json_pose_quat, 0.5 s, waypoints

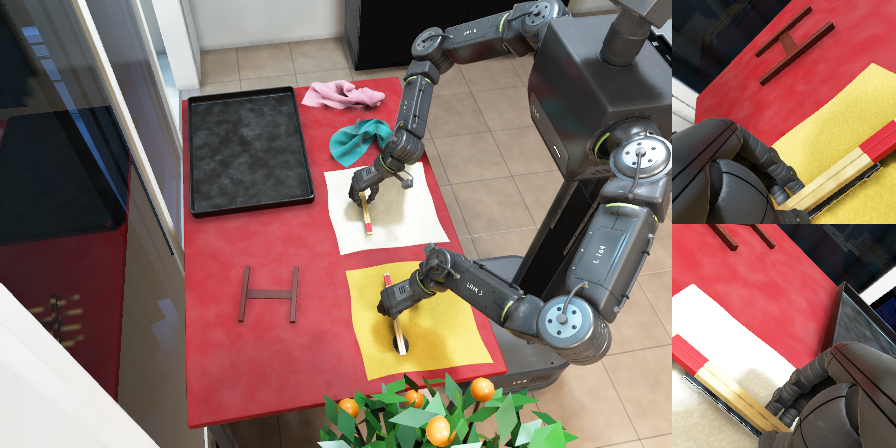R 478 -129 31, 0 0 -100, 100 -2 0, 9, tips 13 27 105, 19 48 106, 5 48 105, -9 36 47, -19 35 42. L 473 193 33, 0 0 -100, -100 -2 0, 9, tips 12 -25 105, 20 -46 106, 5 -47 105, -8 -36 47, -18 -35 43. Base. Camera 705 749 1161, -10 -58 -81, -99 16 1
{"right": {"position": [0.478, -0.129, 0.031], "rotation": [0.001, 0.713, 0.702, -0.001], "gripper": 0.009, "thumb": [0.013, 0.027, 0.105], "index": [0.019, 0.048, 0.106], "middle": [0.005, 0.048, 0.105], "ring": [-0.009, 0.036, 0.047], "little": [-0.019, 0.035, 0.042]}, "left": {"position": [0.473, 0.193, 0.033], "rotation": [0.001, 0.712, -0.702, 0.000], "gripper": 0.009, "thumb": [0.012, -0.025, 0.105], "index": [0.020, -0.046, 0.106], "middle": [0.005, -0.047, 0.105], "ring": [-0.008, -0.036, 0.047], "little": [-0.018, -0.035, 0.043]}, "base": [0.000, 0.000, 0.000]}

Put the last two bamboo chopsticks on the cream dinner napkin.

{"right": {"position": [0.479, -0.128, 0.022], "rotation": [0.001, 0.706, 0.708, -0.001], "gripper": 0.000, "thumb": [0.014, 0.042, 0.100], "index": [0.018, 0.039, 0.103], "middle": [0.005, 0.042, 0.102], "ring": [-0.009, 0.036, 0.046], "little": [-0.018, 0.035, 0.042]}, "left": {"position": [0.473, 0.193, 0.024], "rotation": [0.001, 0.722, -0.692, 0.000], "gripper": 0.000, "thumb": [0.014, -0.040, 0.101], "index": [0.019, -0.038, 0.103], "middle": [0.005, -0.042, 0.103]}}
